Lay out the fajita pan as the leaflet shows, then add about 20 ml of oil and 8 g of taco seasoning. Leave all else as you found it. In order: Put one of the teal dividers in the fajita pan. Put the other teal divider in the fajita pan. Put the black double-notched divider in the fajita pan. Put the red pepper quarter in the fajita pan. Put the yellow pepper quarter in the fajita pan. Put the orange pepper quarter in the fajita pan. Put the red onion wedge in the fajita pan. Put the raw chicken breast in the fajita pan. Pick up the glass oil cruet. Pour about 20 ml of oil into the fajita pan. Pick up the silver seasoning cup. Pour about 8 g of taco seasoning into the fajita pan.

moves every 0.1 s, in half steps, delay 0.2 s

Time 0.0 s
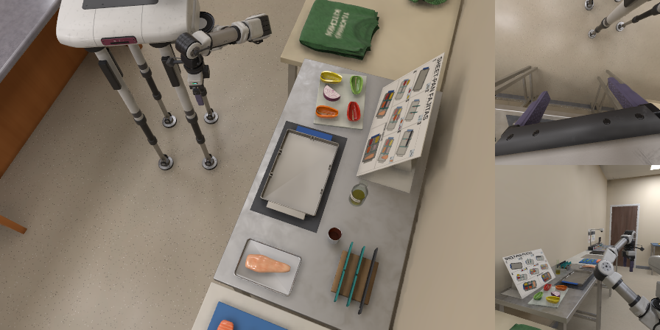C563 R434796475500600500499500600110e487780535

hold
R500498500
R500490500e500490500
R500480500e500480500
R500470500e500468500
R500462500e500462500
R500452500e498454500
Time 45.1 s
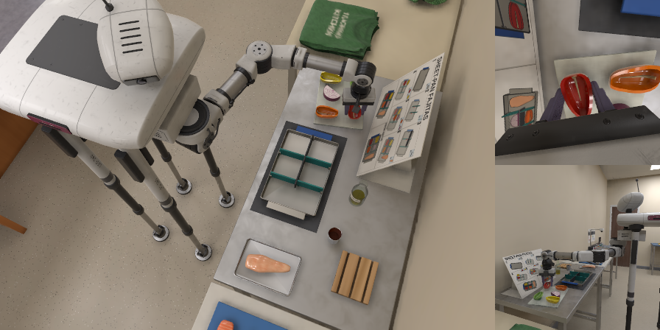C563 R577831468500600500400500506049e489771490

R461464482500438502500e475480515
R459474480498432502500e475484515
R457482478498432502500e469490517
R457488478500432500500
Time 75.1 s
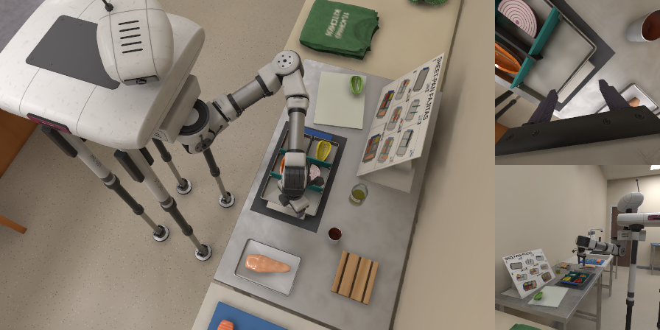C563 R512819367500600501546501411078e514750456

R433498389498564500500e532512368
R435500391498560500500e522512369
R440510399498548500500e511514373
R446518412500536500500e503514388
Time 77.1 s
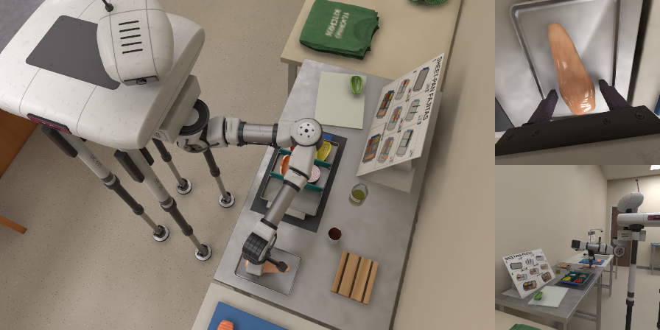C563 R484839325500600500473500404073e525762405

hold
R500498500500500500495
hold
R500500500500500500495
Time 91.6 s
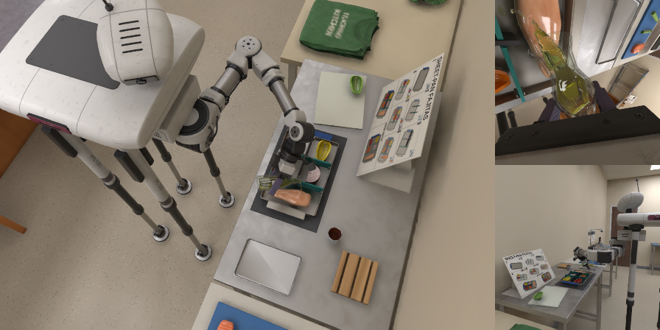C563 R496818386454572448507444417053e479770496

R533500575
R527500579
R521500579
R513498577
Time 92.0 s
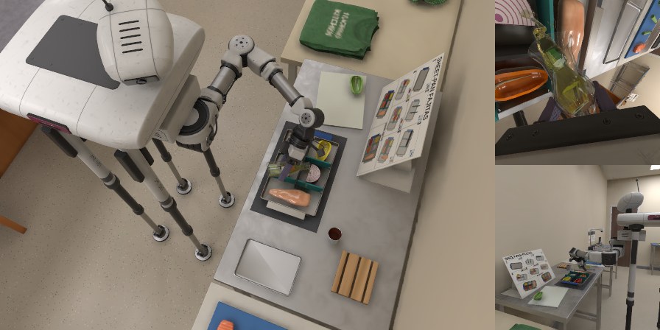C563 R504818400454572447505443418053e472772499

R503498570
R495500564502498500500
R486500553502498502500
R478500543502498502500
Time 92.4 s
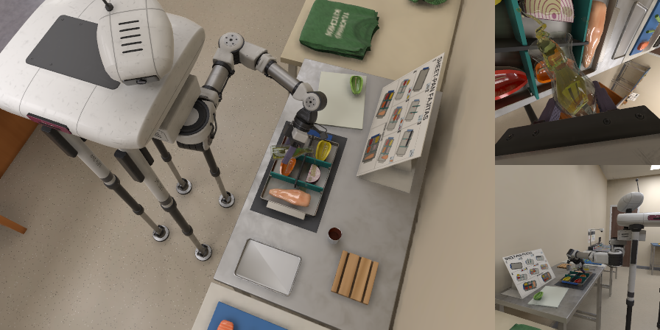C563 R507818416454572447505443418053e463772503

R471500529502498504500
R465500516502496504500
R460498500502496504500e462502508
R455498488504496502500
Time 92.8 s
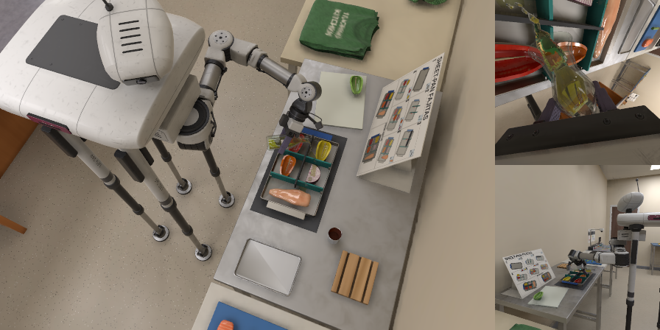C563 R503818425454572448507444417053e454771505

R453498472504496504500
R452498460502496504500
R454500448502496504500
R457500440502494504500
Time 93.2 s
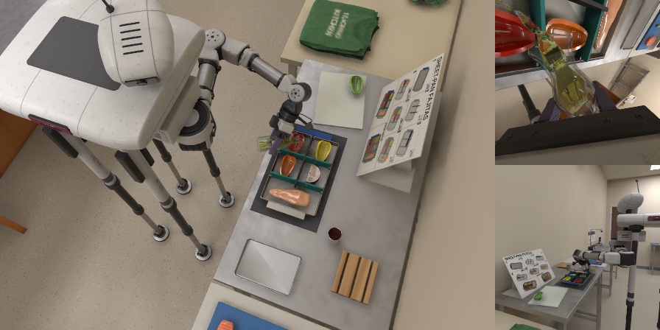C563 R494818423454572448511446416053e448770506

R461500432504494504500
R467498425502496504500
R473498421502496504500
R481498421502496504500e566496487
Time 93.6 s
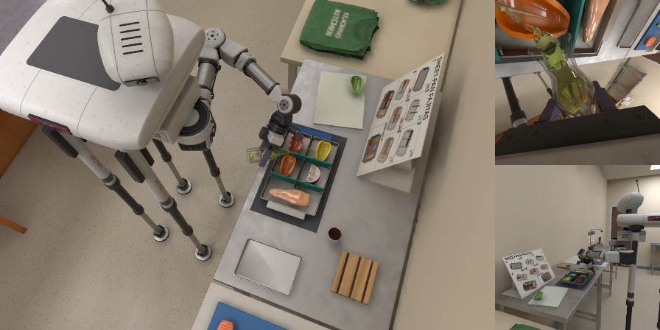C563 R485818411454572448515449416053e449769506

R489500424502496502500e571500483
R497500428500496502500
R507500438
R516498445500500498500
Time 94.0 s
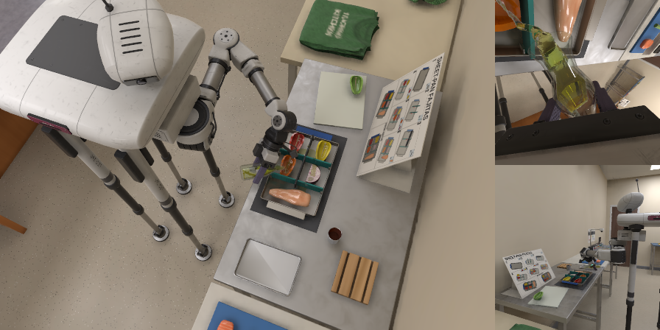C563 R481818395454572448518451415053e462767503

R522498459494512490500
R527498471485524483500
R529498483475536473500
R530498493471544467500
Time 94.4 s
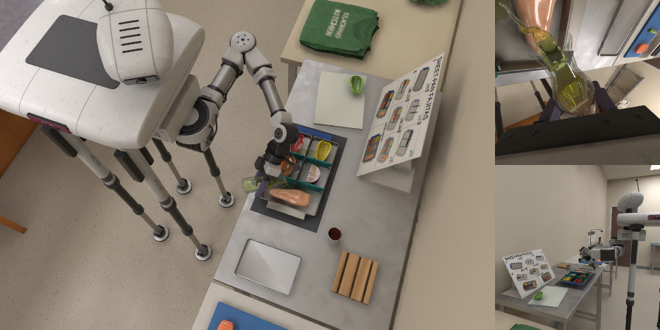C563 R483818383454572448515449415053e476767497

R524500499464552462500
R520500503462560456500
R514500505460562454500
R510498504462558458500
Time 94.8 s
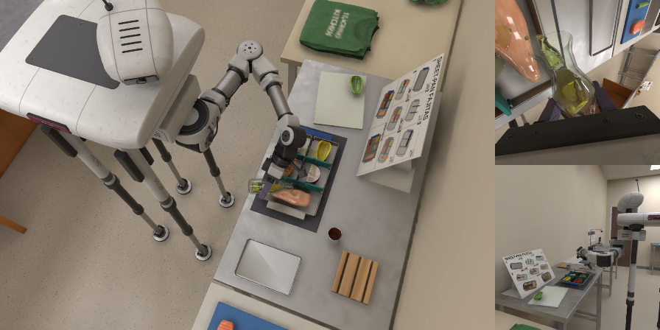C563 R489818381454572448478434428053e480777495

R506500502477538473500
R502500502491516488500
hold
R498498500
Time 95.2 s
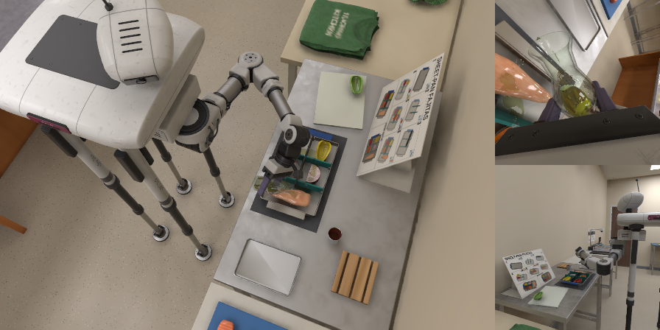C563 R491818382454572448438432461053e480788494

hold
hold
hold
hold
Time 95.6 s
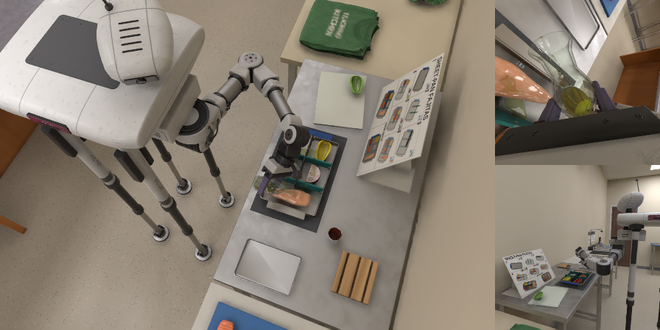C563 R491818382454572448436433462053e480788494

hold
hold
hold
R504496500
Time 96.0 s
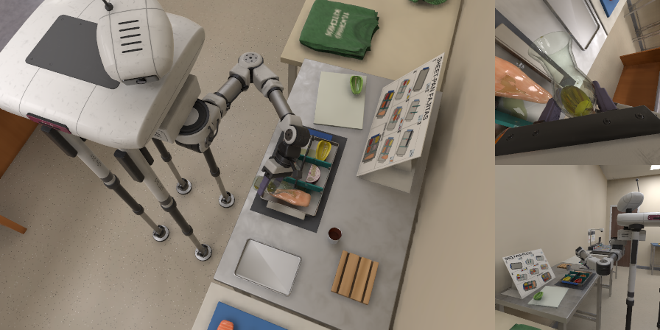C563 R491818382454572448436433462053e480788494

R526484499496498498500
R552474496492496494500
R588474492481490483500
R614484489473486473500
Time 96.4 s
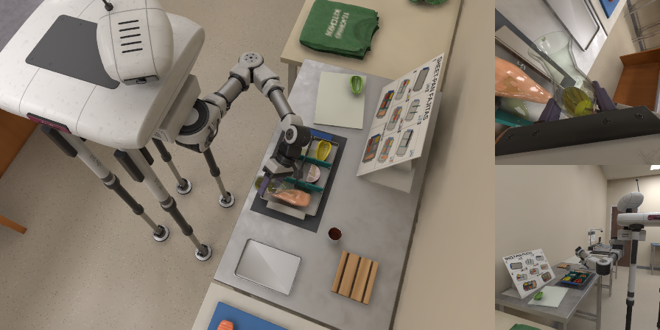C563 R493817382455572447436433463053e481788494

R630492488468482463500
R634496488470482457500
R636498488474480453500
R636498488478480453500
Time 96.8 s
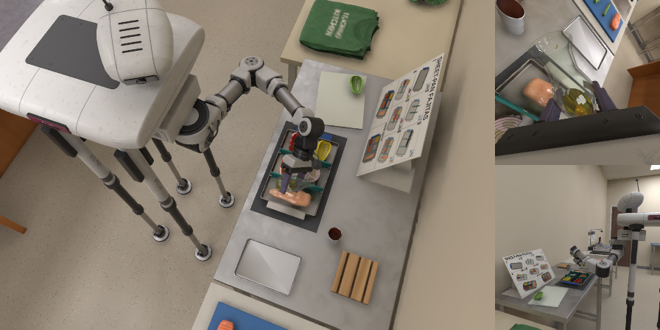C563 R514813379471568432428438468053e481793492

R636498490482480451500
R636500494488480448500
R634506494494480446500
R630516496500480446500
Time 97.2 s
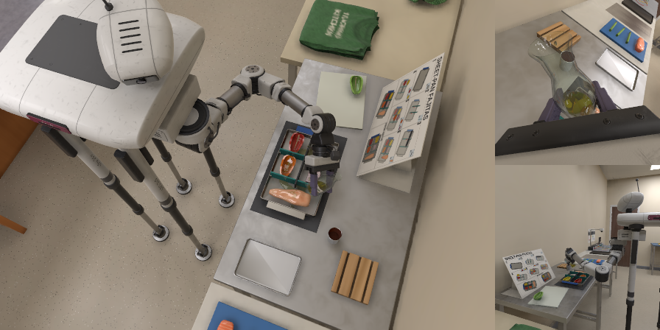C563 R541813377502560420415458467053e482801489

R612538497504482454500
R590556498504484462500
R556560500503490476500
R526550501501494488500
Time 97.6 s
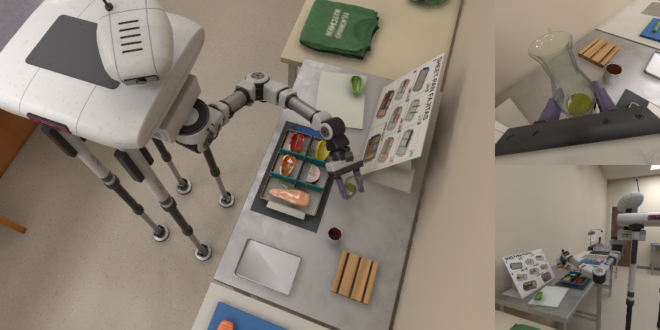C563 R567817376532553422411489456053e485806485

R506540502e492528492
R500532500500500498518
R500520500
hold
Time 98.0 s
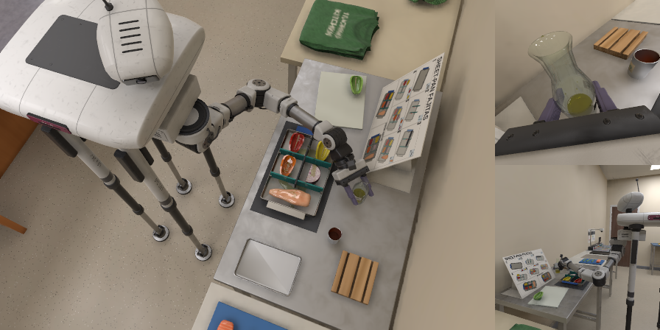C563 R575828376542550424412500452053e484812482

hold
hold
hold
hold
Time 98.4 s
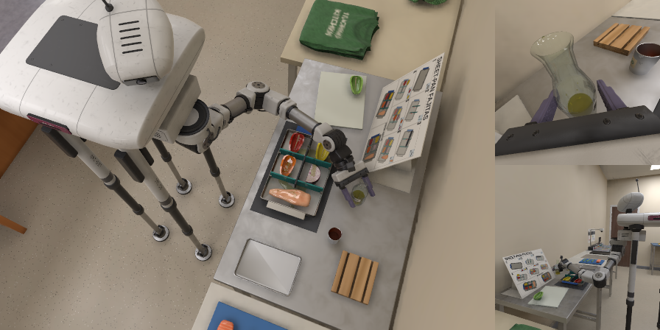C563 R575830376542549424412500452071e484814481

hold
hold
hold
hold
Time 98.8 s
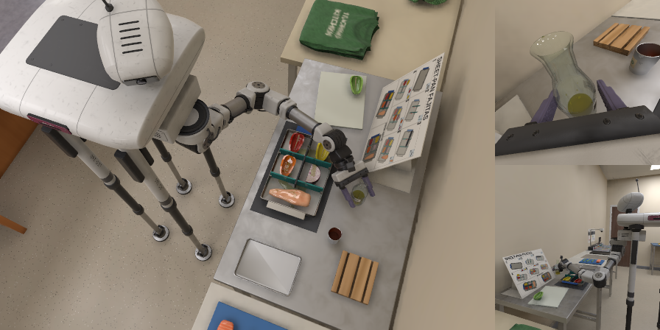C563 R575830376542550424412500452071e484814481

hold
hold
hold
hold
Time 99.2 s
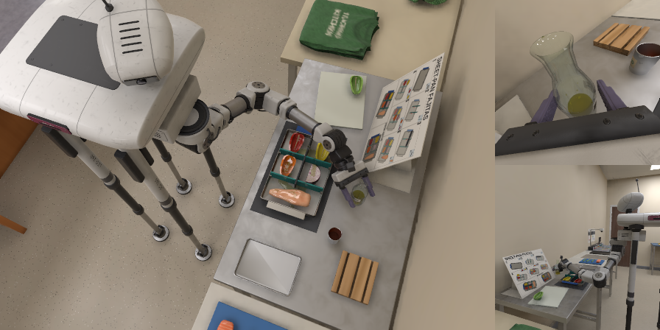C563 R575830376542550424412500452071e484814481

hold
hold
hold
hold
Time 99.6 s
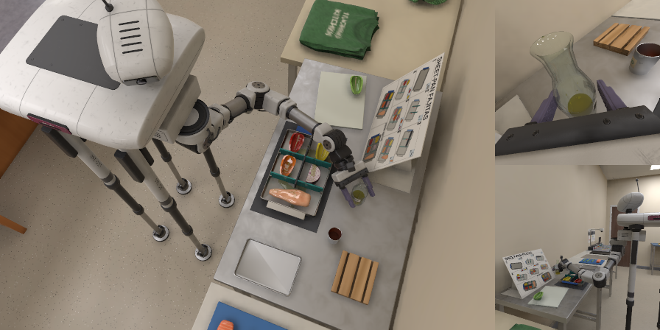C563 R575830376542550424412500452071e484814481

hold
hold
hold
hold
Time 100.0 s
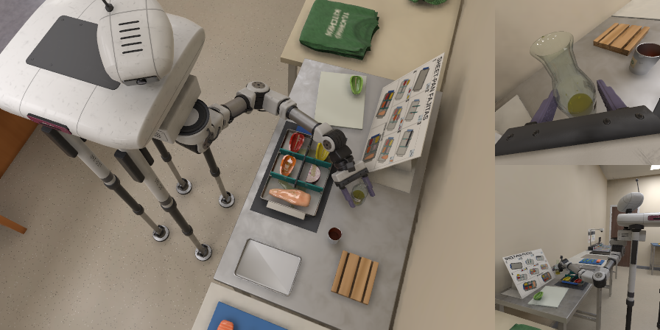C563 R575830376542550424412500452071e484814481

R489488519
R478476539
R472468551
R470468551
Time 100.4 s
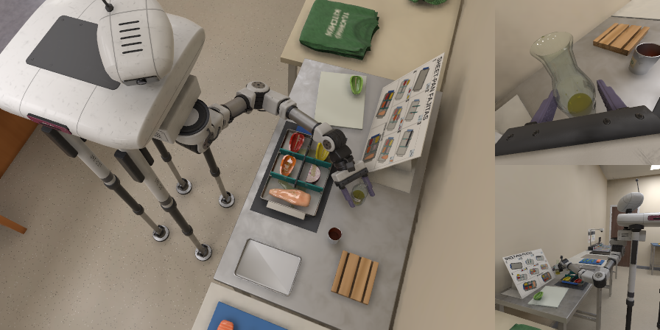C563 R574830377542550424412500452071e483814482

R462468556
R448468556502502502503
R420478542502506502500
R397492515504510502500
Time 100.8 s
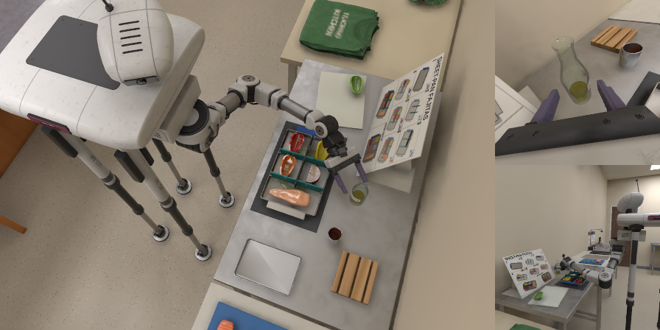C563 R568823388542549424412500452071e474812489

R397506468504512502500
R417512426504514502500
R453512394502514504500e555504476
R485506381502512504500e592500460
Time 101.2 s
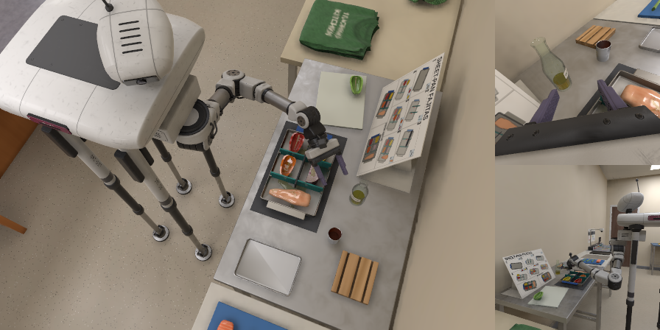C563 R549820391538552423410501456074e461811495

R505506378504512502500e610498445
R511510383504510500500
R510520411502506500500
R508526444500502500500
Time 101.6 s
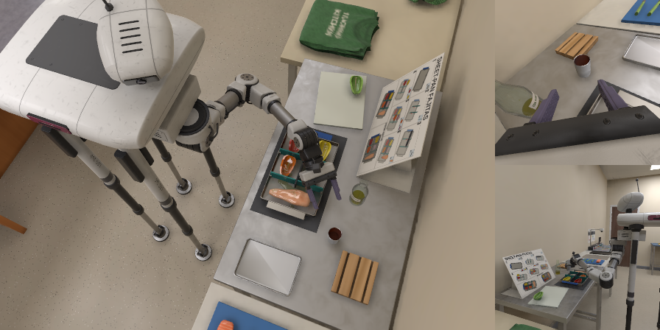C563 R544822368530554421406500465074e477811488

R505520476
R504508492
hold
hold
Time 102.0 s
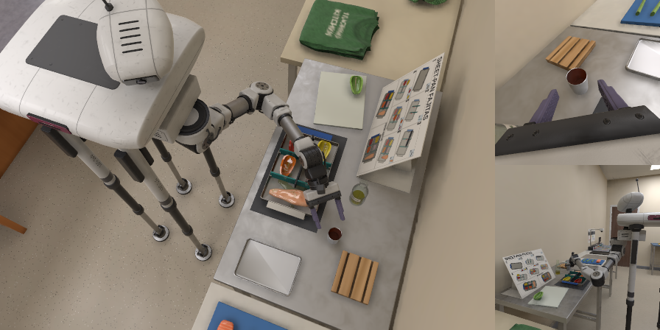C563 R545826355527555421405500467074e487813479

hold
R505512482500502500500
R510524462
R514534449498502500500
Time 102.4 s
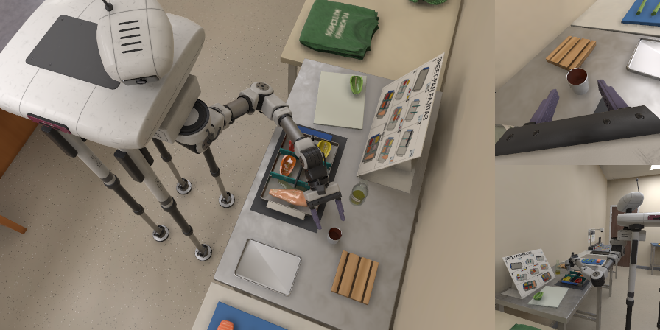C563 R545826355527555421406500467074e487813479

R516532451
R516530457
R512524463500500500460
R507516478500500500460
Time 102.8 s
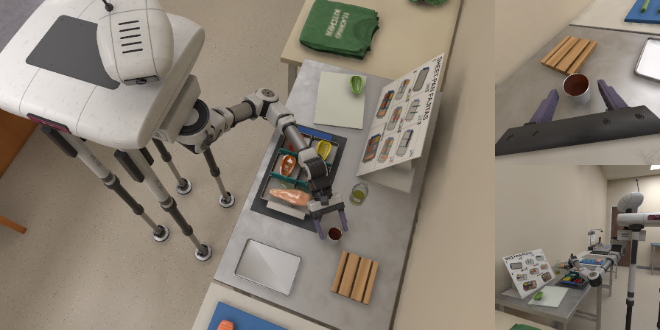C563 R548832346526554420405500469074e492816473

R502506494500500500460
hold
R500498502500498500460
R500500500500500500460
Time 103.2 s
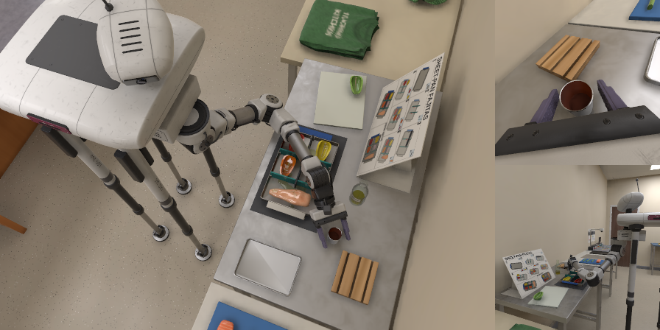C563 R550836341526554420405500469065e495818468

R500500500500500500490
R500500500500500500490
R500500500500500500490
Re492522490
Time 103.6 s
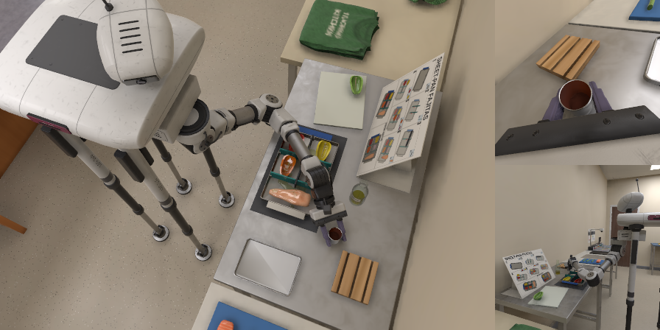C563 R550836341526554420405500469044e494818469

Re481546479
R500498498e475558471
Re475554469
Re475552467
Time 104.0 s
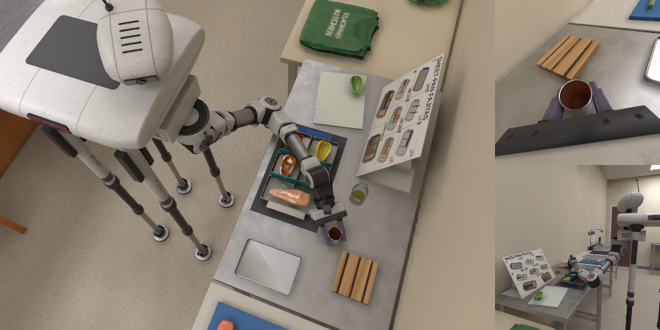C563 R550836341526554420405500469044e493822467

R500484500e487534473
R496464496e507508484
R504502500500500500500
hold
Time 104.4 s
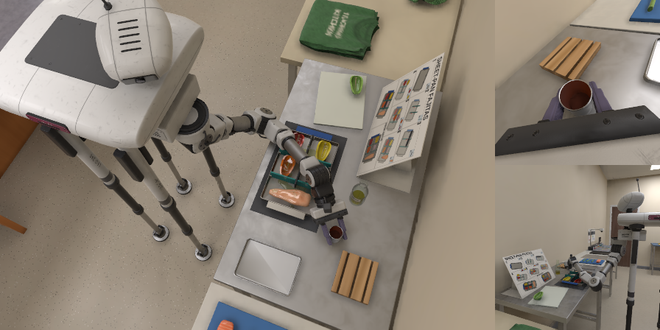C563 R550834342527554420405500468044e489830462

R504502500
hold
hold
Re504492506
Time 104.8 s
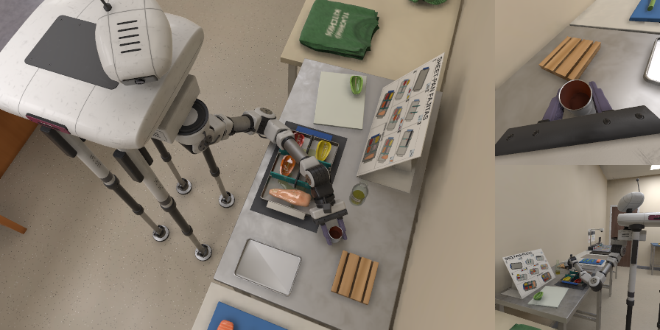C563 R550834342527554420405501468044e489830462

Re509484512
R502502502e511478514
Re509478514
hold
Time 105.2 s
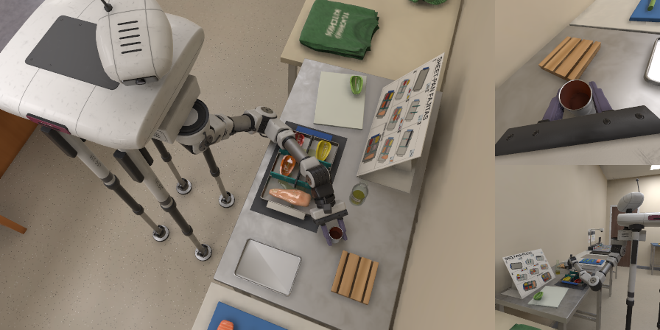C563 R550834342527554420405501468044e490829463

hold
hold
hold
hold
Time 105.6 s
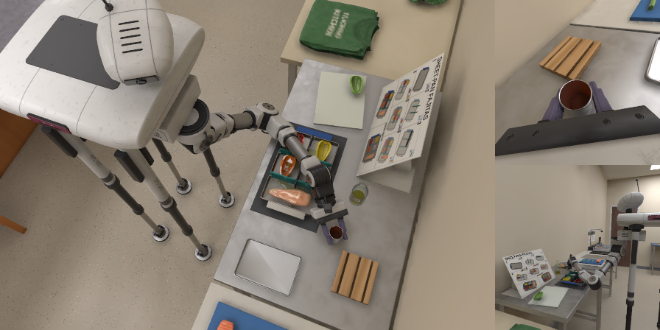C563 R550834342527554420405500468044e491826465

hold
hold
hold
hold
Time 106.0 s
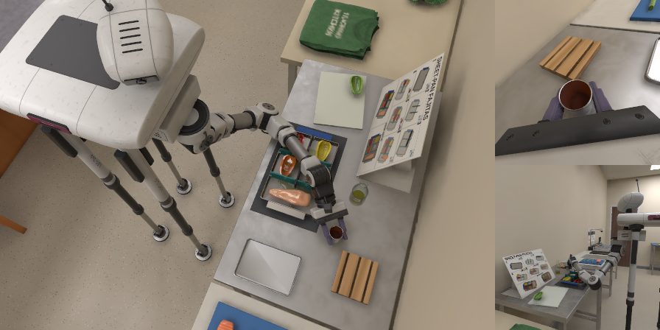C563 R550834342527554420405500468044e491826465

hold
hold
hold
hold
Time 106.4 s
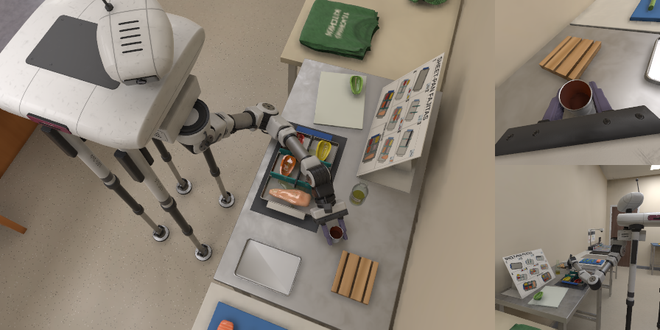C563 R550834342527554420405500468044e491826465

hold
hold
hold
hold
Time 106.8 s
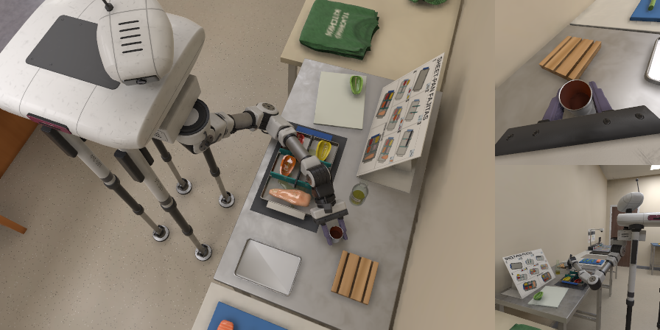C563 R550834342527554420405500468044e491826465

hold
hold
Re513474513
Re525446527
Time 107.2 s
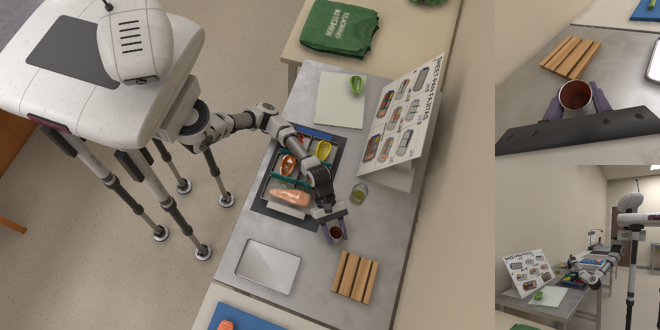C563 R550834342527554420405500468044e491826465

Re531426533
Re529422529
Re529420525
Re529420519
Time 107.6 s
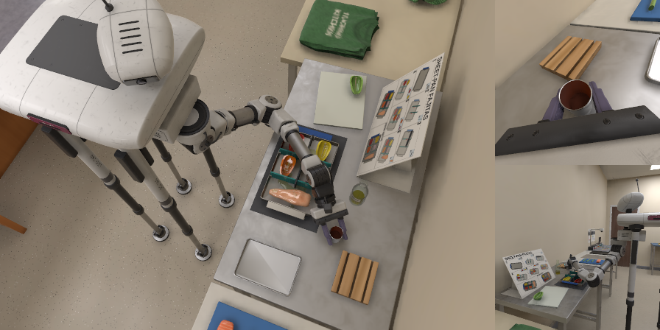C563 R550834342527554420405501468044e495817469

Re529420513
R500500500e526418509
Re524422503
Re520432499
